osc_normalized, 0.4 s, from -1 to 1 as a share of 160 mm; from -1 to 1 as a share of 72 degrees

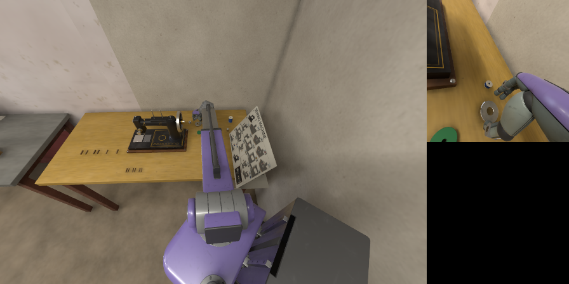R 588 -518 836, 0 0 -100, 97 -23 0, 54, tips 15 13 122, 24 83 123, 6 82 123, -9 31 78, -18 32 70. Base. Head -55 52. Camera -1 108 1670, 35 -50 -79, -82 -58 0

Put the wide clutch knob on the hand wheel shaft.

[-0.007, -0.007, -0.112, 0.000, 0.000, 0.000, -0.17, 0.000, 0.000, 0.000, 0.000, 0.000, 0.000, 0.000, 0.000, 0.000, 0.000, 0.000, 0.000, 0.000, 0.000, 0.000, 0.000, 0.000, 0.000, 0.000, 0.000]
